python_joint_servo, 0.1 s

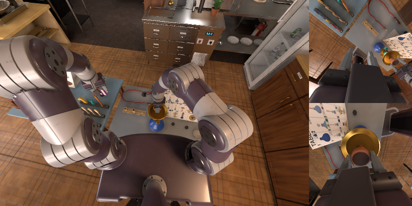R joints -30 18 57 76 0 27 120, 385 -3 392, 1 0 -100, -100 0 -1, 57. L joints 22 -1 25 112 1 36 -1, 377 315 581, 14 4 -99, 37 -93 1, 46. Torso joints 960. Base. Camera 10 4 1118, 49 2 -87, 4 -100 0
right.servo_j([-0.524, 0.320, 1.001, 1.335, -0.008, 0.476, 2.100])
right.gripper.move(0.057)
left.servo_j([0.388, -0.018, 0.431, 1.959, 0.018, 0.625, -0.022])
left.gripper.move(0.046)
torso.move(0.960)
base.move(0.000, 0.000, 0.000)

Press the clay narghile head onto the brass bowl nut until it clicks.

right.servo_j([-0.523, 0.316, 0.999, 1.337, -0.007, 0.482, 2.099])
right.gripper.move(0.070)
left.servo_j([0.387, -0.017, 0.432, 1.958, 0.018, 0.624, -0.022])
